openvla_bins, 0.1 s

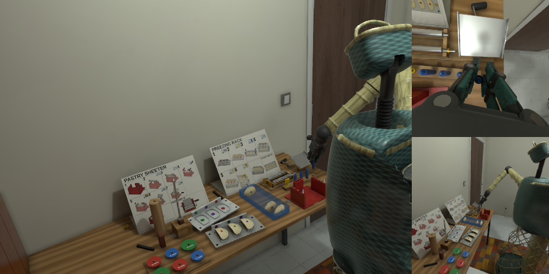R 637 129 1875, -2 65 76, 95 -22 21, 16. Base. Camera 1046, -11 -92 -39

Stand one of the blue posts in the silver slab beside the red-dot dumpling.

120 119 115 127 118 124 0 128 128 128
